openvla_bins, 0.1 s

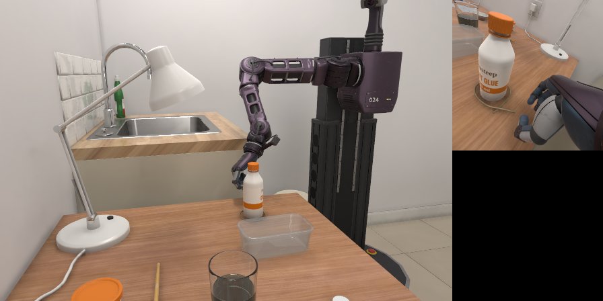R 67 119 955, 19 98 -8, -88 13 -45, 12, tips 14 22 90, 14 57 92, 5 36 62, -8 34 55, -18 33 50. Camera 392, -2 -97 -24

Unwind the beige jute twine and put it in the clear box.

129 137 123 128 128 128 37 128 128 128 128 128 128 128 128 128 128 128 128 128 128 128
